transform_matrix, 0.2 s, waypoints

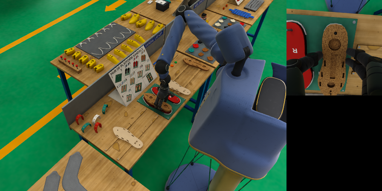R 471 -201 58, 1 0 -100, 17 99 0, 59, tips 0 -41 176, 15 40 178, -15 42 178. Base. Camera 52 930 1484, 30 -59 -74, -89 -46 0
matrix: -0.986 0.168 0.013 0.471 0.168 0.986 -0.003 -0.201 -0.013 -0.001 -1.000 0.058; gripper: 0.059; thumb: 0.000 -0.041 0.176; index: 0.015 0.040 0.178; middle: -0.015 0.042 0.178
base: 0.000 0.000 0.000

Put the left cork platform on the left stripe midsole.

matrix: -0.986 0.168 0.014 0.471 0.168 0.986 -0.003 -0.201 -0.015 0.000 -1.000 0.037; gripper: 0.045; thumb: 0.000 -0.011 0.168; index: 0.015 0.017 0.173; middle: -0.015 0.017 0.173
base: -0.001 0.000 0.000
